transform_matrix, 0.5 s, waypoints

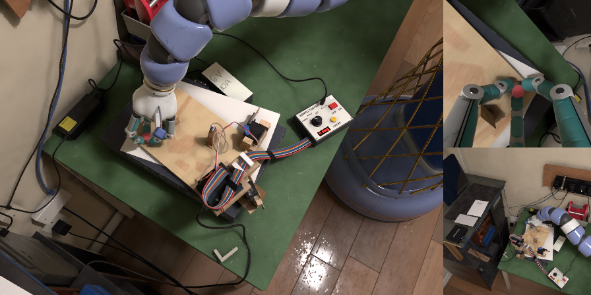R 931 35 828, 38 18 -91, 78 -59 21, 16, tips 0 -15 147, 14 8 146, -15 8 146. Camera 836 394 1491, -8 -40 -91, -97 24 -2
matrix: 0.498 0.780 0.380 0.931 0.787 -0.590 0.181 0.035 0.365 0.209 -0.907 0.828; gripper: 0.016; thumb: 0.000 -0.015 0.147; index: 0.014 0.008 0.146; middle: -0.015 0.008 0.146

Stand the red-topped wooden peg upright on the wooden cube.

matrix: 0.502 0.773 0.387 0.918 0.783 -0.597 0.177 0.026 0.368 0.214 -0.905 0.864; gripper: 0.001; thumb: 0.000 -0.008 0.144; index: 0.005 0.003 0.142; middle: -0.006 0.003 0.142
